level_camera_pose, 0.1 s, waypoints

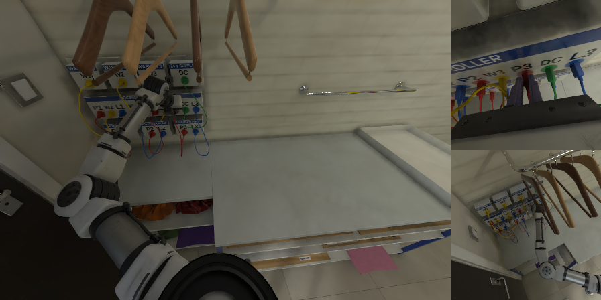R -245 340 666, -7 72 69, 99 -1 10, 12. Base. Camera 611, 0 67 75, 100 0 0
R439585416493572569599499510012 B500500500

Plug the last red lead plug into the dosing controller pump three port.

R439585417493570571600500510000
